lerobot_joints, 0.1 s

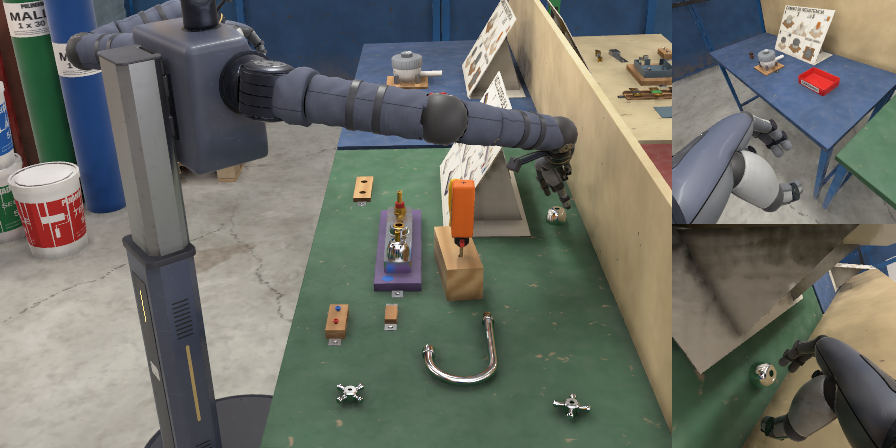R joints 80 54 -101 56 134 -43 -95, 666 -421 85, 34 -14 -93, 40 92 0, 66, tips 15 6 125, 24 87 126, 6 88 125, -10 40 66, -21 39 60. L joints 107 114 -94 123 87 -57 49, 404 458 283, 24 -43 -87, -88 -48 0, 38, tips 15 -21 124, 23 -74 125, 6 -73 126, -10 -41 66, -21 -39 60. Torso joints 768. Base. Camera -628 -1542 838, 48 76 -43, 83 -55 -6
{"right_j1.pos": 80.2, "right_j2.pos": 54.1, "right_j3.pos": -100.8, "right_j4.pos": 55.7, "right_j5.pos": 134.5, "right_j6.pos": -43.3, "right_j7.pos": -94.9, "right_grip.pos": 69, "right_thumb_x.pos": 15.1, "right_thumb_y.pos": 6.4, "right_thumb_z.pos": 124.5, "right_index_x.pos": 23.9, "right_index_y.pos": 87.2, "right_index_z.pos": 125.6, "right_middle_x.pos": 5.9, "right_middle_y.pos": 87.7, "right_middle_z.pos": 125.3, "right_ring_x.pos": -9.7, "right_ring_y.pos": 40.0, "right_ring_z.pos": 66.1, "right_little_x.pos": -21.0, "right_little_y.pos": 38.9, "right_little_z.pos": 59.6, "left_j1.pos": 106.6, "left_j2.pos": 114.2, "left_j3.pos": -93.6, "left_j4.pos": 123.3, "left_j5.pos": 86.7, "left_j6.pos": -57.3, "left_j7.pos": 48.7, "left_grip.pos": 39, "left_thumb_x.pos": 15.4, "left_thumb_y.pos": -20.5, "left_thumb_z.pos": 124.3, "left_index_x.pos": 23.3, "left_index_y.pos": -73.6, "left_index_z.pos": 124.9, "left_middle_x.pos": 6.3, "left_middle_y.pos": -72.9, "left_middle_z.pos": 125.6, "left_ring_x.pos": -9.9, "left_ring_y.pos": -40.6, "left_ring_z.pos": 65.8, "left_little_x.pos": -21.4, "left_little_y.pos": -39.1, "left_little_z.pos": 59.7, "t1.pos": 767.6, "forward.pos": 0.0, "left.pos": 0.0, "turn_left.pos": 0.0}

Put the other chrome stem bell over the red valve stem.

{"right_j1.pos": 79.0, "right_j2.pos": 50.4, "right_j3.pos": -100.0, "right_j4.pos": 52.4, "right_j5.pos": 134.2, "right_j6.pos": -42.6, "right_j7.pos": -94.6, "right_grip.pos": 69, "right_thumb_x.pos": 15.1, "right_thumb_y.pos": 6.1, "right_thumb_z.pos": 124.5, "right_index_x.pos": 23.9, "right_index_y.pos": 87.4, "right_index_z.pos": 125.6, "right_middle_x.pos": 5.8, "right_middle_y.pos": 87.8, "right_middle_z.pos": 125.3, "right_ring_x.pos": -9.8, "right_ring_y.pos": 40.0, "right_ring_z.pos": 65.9, "right_little_x.pos": -20.8, "right_little_y.pos": 39.5, "right_little_z.pos": 59.5, "left_j1.pos": 106.6, "left_j2.pos": 114.3, "left_j3.pos": -93.6, "left_j4.pos": 123.4, "left_j5.pos": 86.8, "left_j6.pos": -57.4, "left_j7.pos": 48.7, "left_grip.pos": 39, "left_thumb_x.pos": 16.1, "left_thumb_y.pos": -20.7, "left_thumb_z.pos": 124.5, "left_index_x.pos": 23.3, "left_index_y.pos": -73.6, "left_index_z.pos": 124.9, "left_middle_x.pos": 6.3, "left_middle_y.pos": -72.9, "left_middle_z.pos": 125.6, "left_ring_x.pos": -10.0, "left_ring_y.pos": -40.5, "left_ring_z.pos": 65.0, "left_little_x.pos": -20.8, "left_little_y.pos": -39.2, "left_little_z.pos": 59.2, "t1.pos": 767.4, "forward.pos": 0.0, "left.pos": 0.0, "turn_left.pos": 0.0}
